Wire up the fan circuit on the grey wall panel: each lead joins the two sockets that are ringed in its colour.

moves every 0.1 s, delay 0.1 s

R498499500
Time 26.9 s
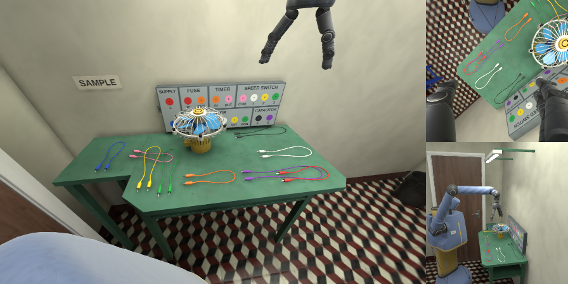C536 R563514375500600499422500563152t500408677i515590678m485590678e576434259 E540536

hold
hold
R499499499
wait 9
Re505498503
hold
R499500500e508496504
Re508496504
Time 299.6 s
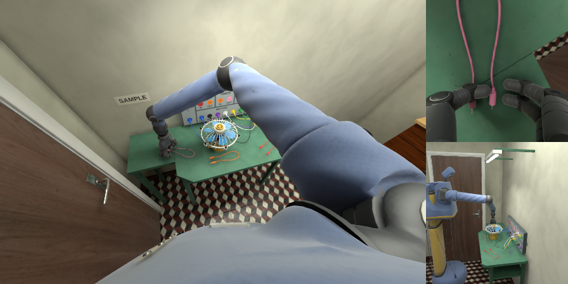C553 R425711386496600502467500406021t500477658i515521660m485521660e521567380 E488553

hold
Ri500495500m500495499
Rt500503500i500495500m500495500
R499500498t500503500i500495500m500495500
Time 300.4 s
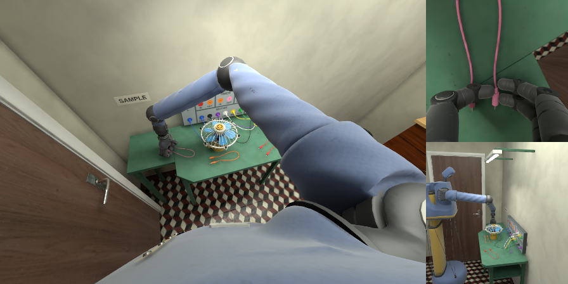C553 R425711385496600501467500406006t500484659i515510660m485514660e521568380 E488553

Ri500495500
Rt500504499i500499499m500496499
Rt500510496i500496497m500492497
Rt500514493i500493495m500489495
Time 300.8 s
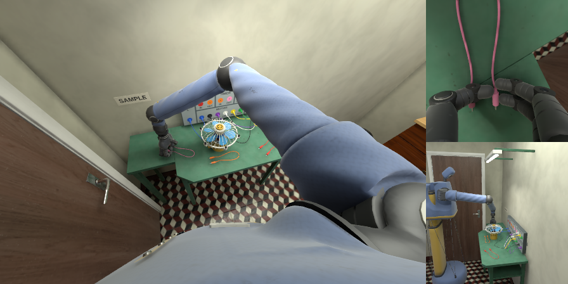C553 R425711385496600501467500406003t500484658i515506659m485513660e521568380 E488553

Rt500511494i500493496
Rt500507497i500496498m500492497
Rt500505498i500498499m500494498
hold
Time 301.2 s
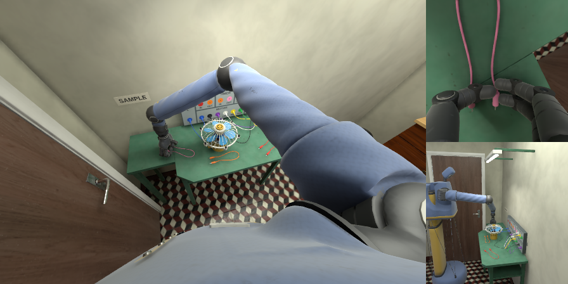C553 R425711385496600502467500406000t500487658i515505659m485513660e521568380 E488553

Ri500497498m500493497
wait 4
R499500499
hold
Rt500506497i500496498
Rt500507496i500495498m500492496
Rt500509495i500494497m500491496
Rt500510494i500494496m500489495
Rt500512493i500492495m500488494
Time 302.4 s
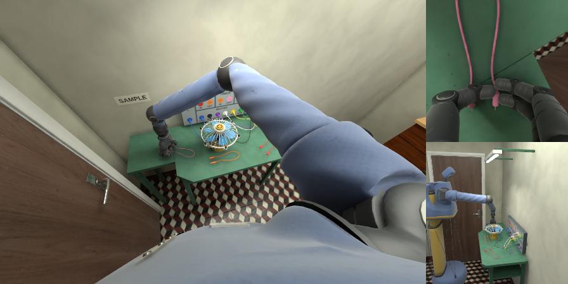C553 R425711385496600502467500406000t500487658i515504659m485513660e521568380 E488553

R500493499
R500483499t500512493m500488494
R500469500t500511494i500493496m500489495e504480503
R502457501500501500500t500507496i500496498m500492496e506470504
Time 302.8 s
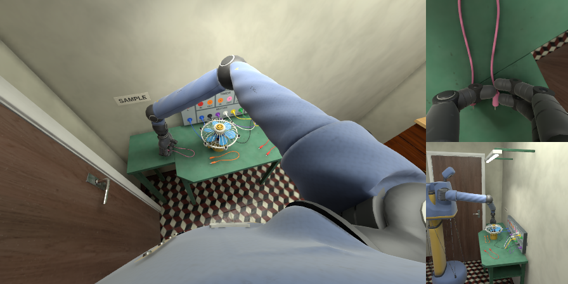C553 R425709385496600502467500406000t500487658i515504659m485513660e522566380 E488553

R505445503500504499500t500506497m500492497
R509436505499507499500i500497498m500493497
R512431507499508499500t500507496i500496498m500492496
R513427509499509499500t500509495i500495497m500490495e520455503
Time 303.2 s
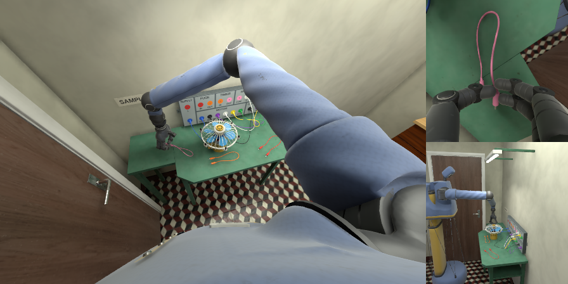C553 R428685387496600502461500408000t500487659i515504659m485513661e531548383 E488553

R512426507499509498500t500510494i500493496
R510425506499508498500t500511493m500488494
R509424505499508499500t500512492i500492495m500487493
R508424504499507499500t500513492i500491495e515457495
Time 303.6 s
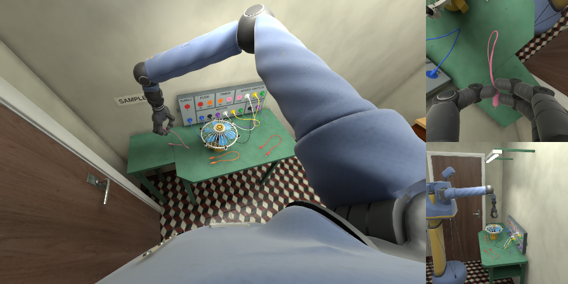C553 R433653391497600502450500414000t500487658i515504659m485513661e539528383 E488553

R506426503499506500500m500487493e512457493
R504428502500506500500e510459492
R503434501500505500500e506453488
R501444500500504500500e500441481
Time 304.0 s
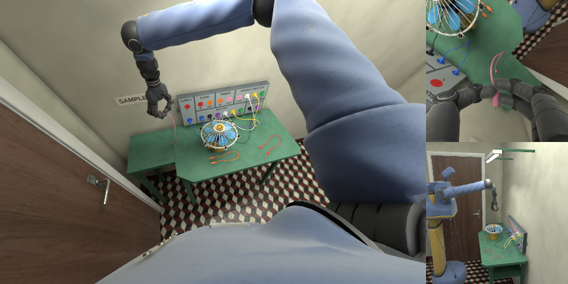C553 R436626393497600502443500418000t500487659i515504659m485512661e544514381 E488553

R501456500500503500500e498449481
R501467500500502500500e500468487
R501481499t500512493i500493495m500488494e501489495
R500492500500501500500t500508495i500495497m500491496
